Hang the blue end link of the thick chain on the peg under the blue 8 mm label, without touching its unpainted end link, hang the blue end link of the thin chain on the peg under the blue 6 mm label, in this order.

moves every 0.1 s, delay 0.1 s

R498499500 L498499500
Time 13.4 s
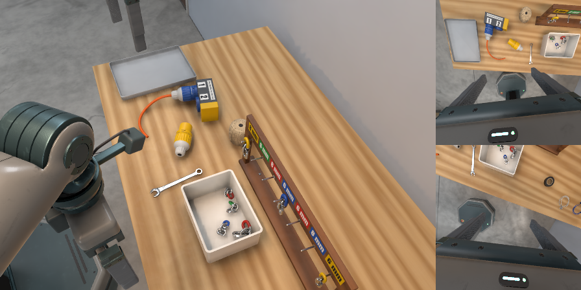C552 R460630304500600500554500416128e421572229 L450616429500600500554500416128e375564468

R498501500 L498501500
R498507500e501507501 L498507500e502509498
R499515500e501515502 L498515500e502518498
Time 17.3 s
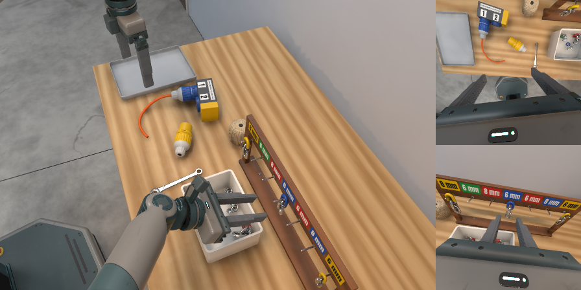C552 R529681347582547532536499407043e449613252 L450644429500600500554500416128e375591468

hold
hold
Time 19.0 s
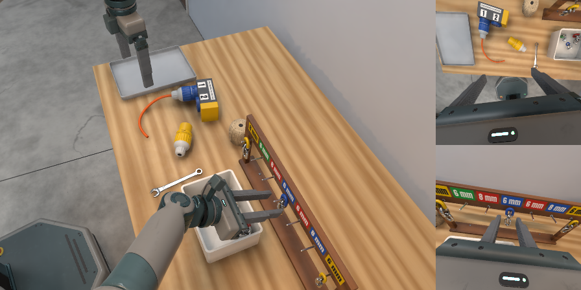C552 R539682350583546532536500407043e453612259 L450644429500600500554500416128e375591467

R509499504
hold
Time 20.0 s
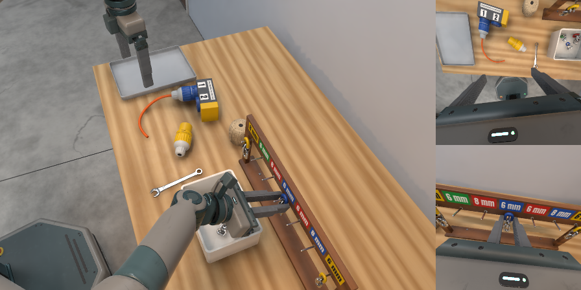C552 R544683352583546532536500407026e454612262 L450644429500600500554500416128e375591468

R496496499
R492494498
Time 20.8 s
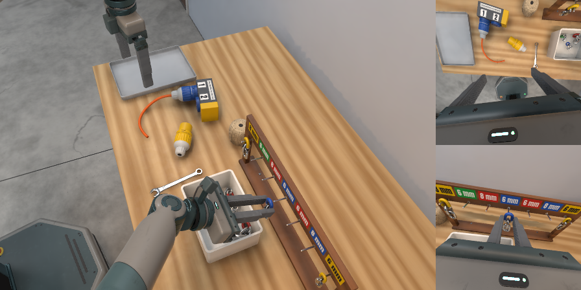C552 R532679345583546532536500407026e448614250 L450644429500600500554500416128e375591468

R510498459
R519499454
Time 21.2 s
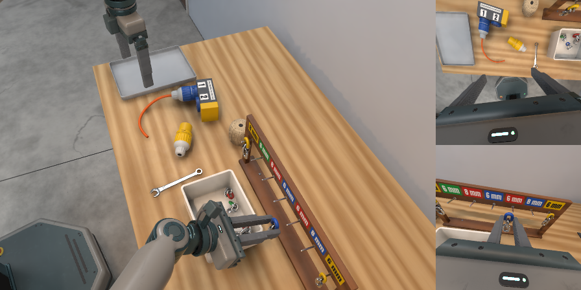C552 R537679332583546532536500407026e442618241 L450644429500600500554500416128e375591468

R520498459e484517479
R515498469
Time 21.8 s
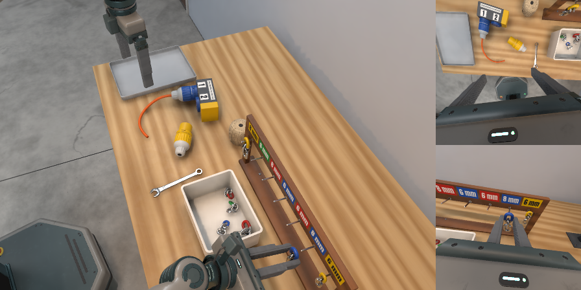C552 R544679317583545532536500407026e435625232 L450644429500600500554500416128e375591468

hold
hold
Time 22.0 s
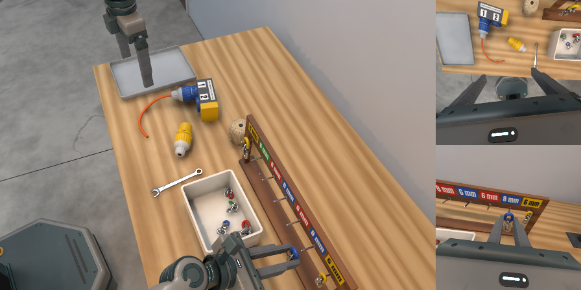C552 R544679317583545532536500407026e435625232 L450644429500600500554500416128e375591468

R501498501
R503498502
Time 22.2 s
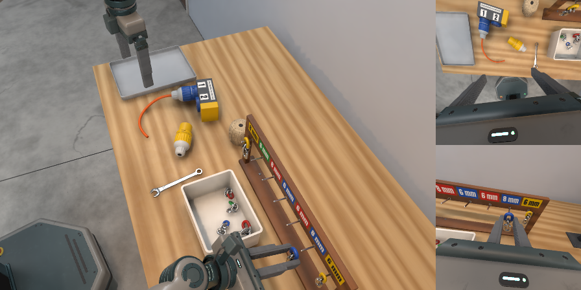C552 R544679317583545532536500407026e435625232 L450644429500600500554500416128e375591468

R508499503
R511500505
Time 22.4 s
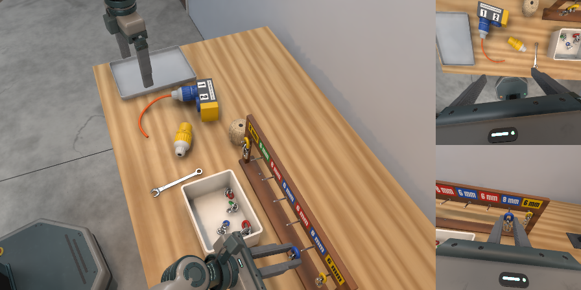C552 R545679317583545532536500407026e436624233 L450644429500600500554500416128e375591468

R514500506
R515500508
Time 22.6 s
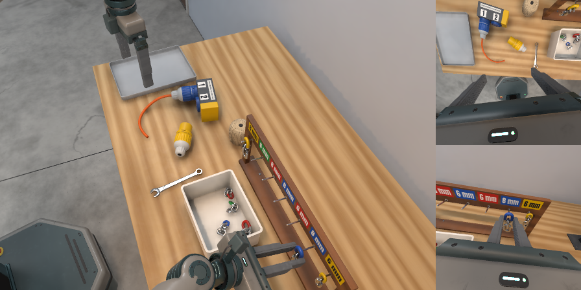C552 R548680318583545532536500407026e437623235 L450644429500600500554500416128e375591468

R515501507
R513502506
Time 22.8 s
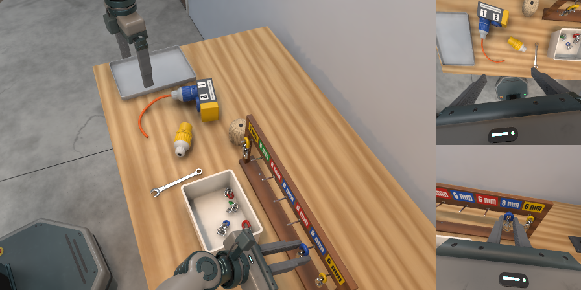C552 R551681320583545532536500407026e441620239 L450644429500600500554500416128e375591468

R508502504
R504502502
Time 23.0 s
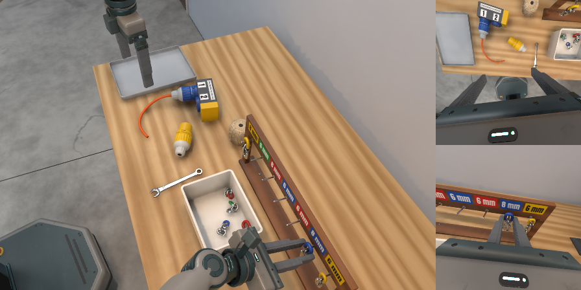C552 R554681321583546532536500407026e443619241 L450644429500600500554500416128e375591468

hold
hold
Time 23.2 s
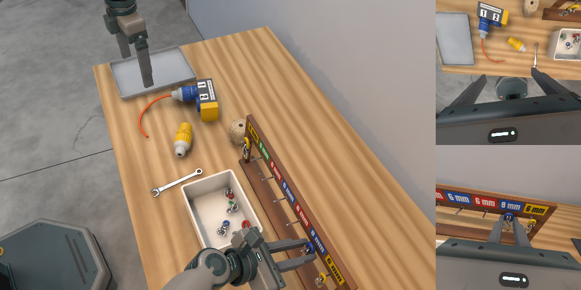C552 R554682321583545532536500407026e443620242 L450644429500600500554500416128e375591468

R499498500
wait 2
R499498500500500500517
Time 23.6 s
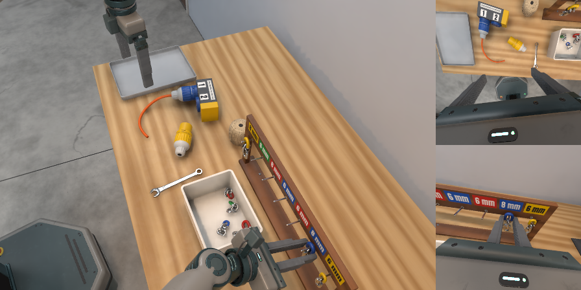C552 R554682321583545532536500407026e443620242 L450644429500600500554500416128e375591468

hold
hold
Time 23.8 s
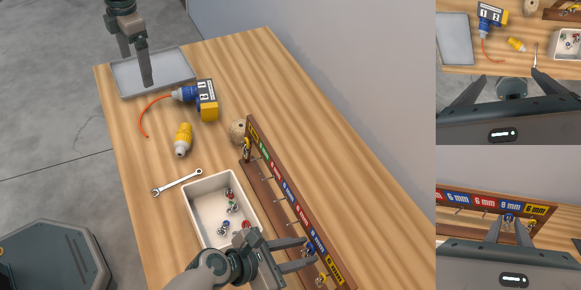C552 R554682321583545532536500407043e443619242 L450644429500600500554500416128e375591468

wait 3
R493497498502503501500
R488497496504507503500
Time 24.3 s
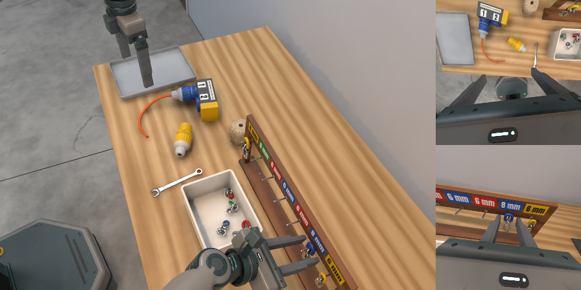C552 R554682321583545532536500407043e443620242 L450644429500600500554500416128e375591468

R481495494507512505500
R476495493508516507500
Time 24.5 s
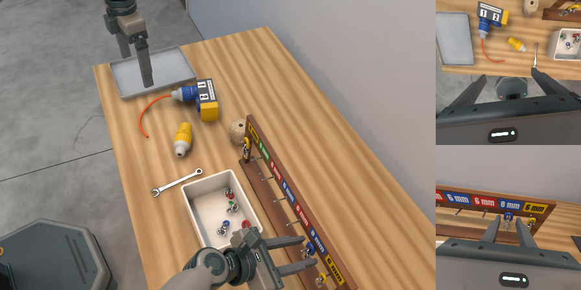C552 R552682320584546529531503405043e442620240 L450644429500600500554500416128e375591468

R475496496510519508500
R476498500510520509486
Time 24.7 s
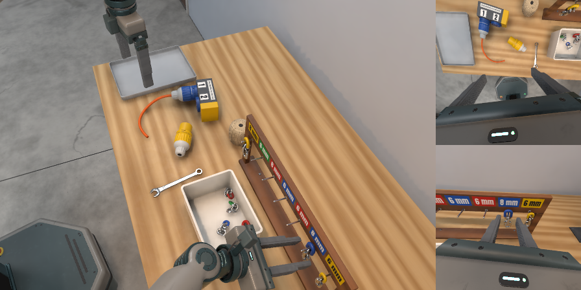C552 R548681319584549523521510403043e441620240 L450644429500600500554500416128e375591468

R480500507510520509500
R481503512510519509500
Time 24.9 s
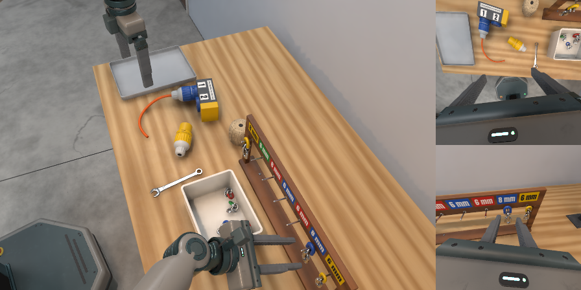C552 R545681319584551518511516402043e442619240 L450644429500600500554500416128e375591468

R482504515510519508500
R483504515510519508500e518487530
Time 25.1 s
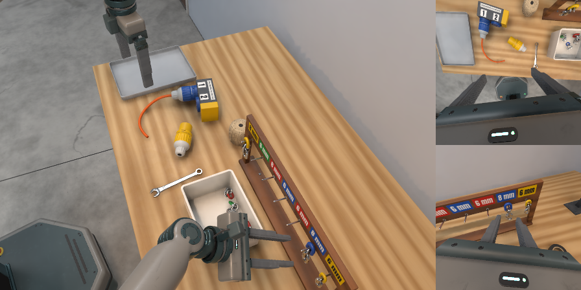C552 R541682321583556510495524403043e445615246 L450644429500600500554500416128e375591468

R483504516510519508500e518484534
R483504516510519509500e516478536
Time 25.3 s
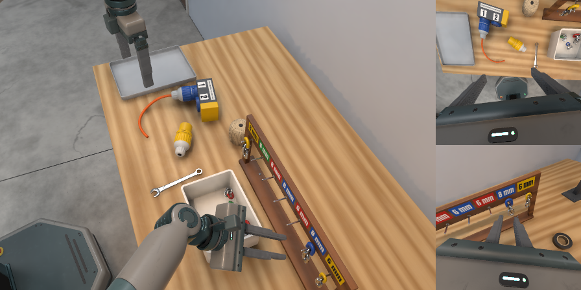C552 R539683323581558505486528405029e447614249 L450644429500600500554500416128e375591468

R483504516510520509500e515477537
R483503515510520509500
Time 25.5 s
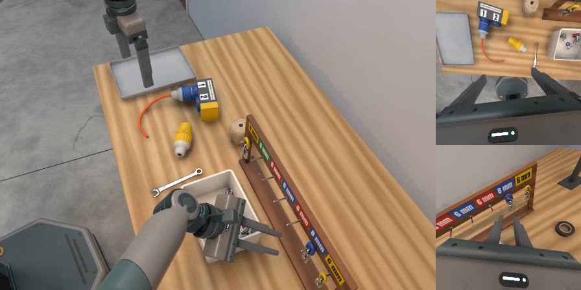C552 R535684327577563498470534411029e451608257 L450644429500600500554500416128e375591468

R483504515510520508500
R483504515510519508500e510484533
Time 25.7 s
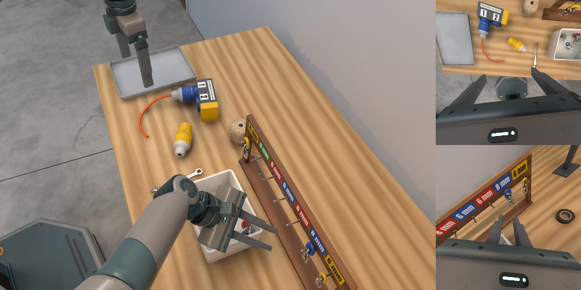C552 R533685329573568493457538418029e453606263 L450644429500600500554500416128e375591468

R483504515510519508500e509483534
R483503516510519509500e508485533
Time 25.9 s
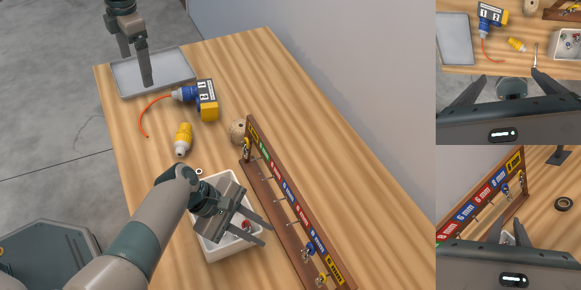C552 R531686331570571489448540424029e454604266 L450644429500600500554500416128e375591468

R483504516510519509500
R483504516511520509500
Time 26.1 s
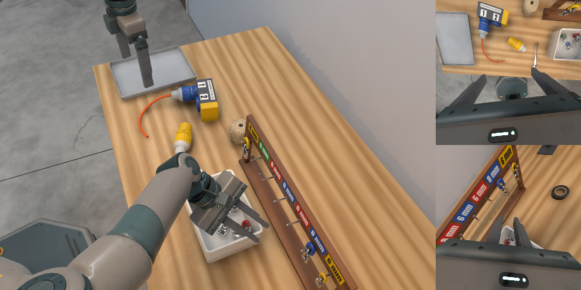C552 R528686334565575486438541433029e455601271 L450644429500600500554500416128e375591467

R483504515511520508500
R483504516511519508500
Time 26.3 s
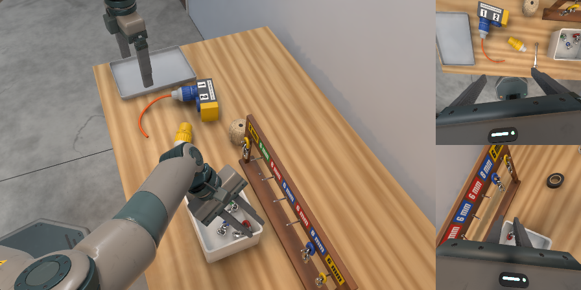C552 R524688338557580483426542448029e457600277 L450644429500600500554500416128e375591467

R483504515510519508500
R483504515510519509500
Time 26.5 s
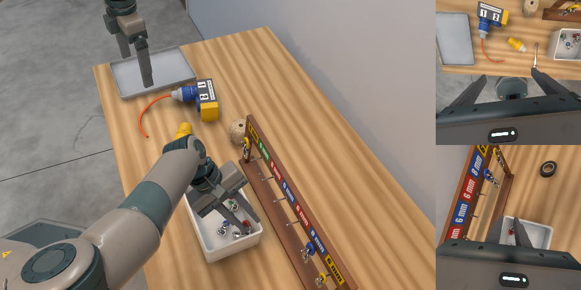C552 R522689340551584482418541460029e458600280 L450644429500600500554500416128e375591467

R483504516510519509500
R483504516511519508500
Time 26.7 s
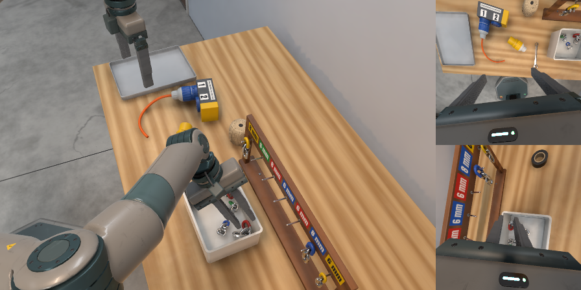C552 R520689342546587482413539469029e458599281 L450644429500600500554500416128e375591467

R483504516510519508500
R483504515510519508500e505508509
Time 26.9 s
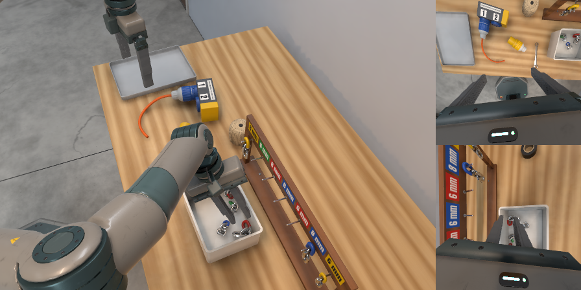C552 R516691346537591483408535486029e459600284 L450644429500600500554500416128e375591467

R483504515510519509500
R483504515511520508500
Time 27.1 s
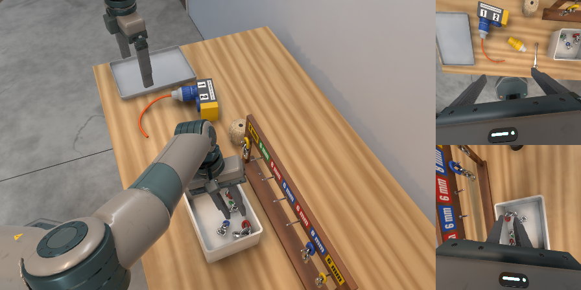C552 R513692349531594484405531499029e460601285 L450644429500600500554500416128e375591467

R483504516511520508500
R484504515510519508500e502502505
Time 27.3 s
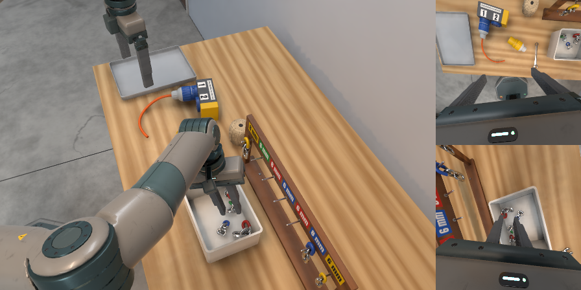C552 R511693351525596486404527510029e460602286 L450644429500600500554500416128e375591467

R486503513509516507500e501497508
R489502510507512505500
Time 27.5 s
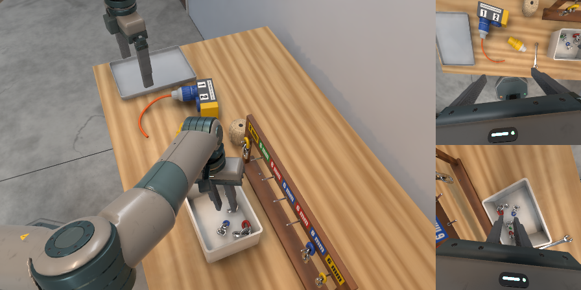C552 R508693354519598490405521523029e460602286 L450644429500600500554500416128e375591467

R493500506504507503500
hold
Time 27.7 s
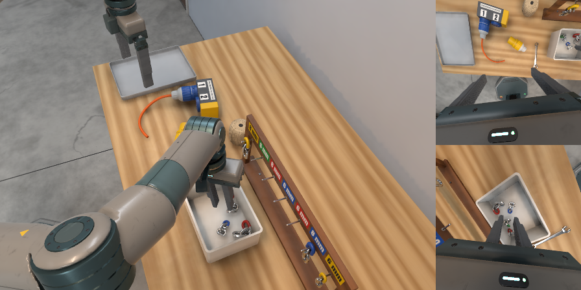C552 R506694356514599494407516533029e460601287 L450644429500600500554500416128e375591467

hold
hold
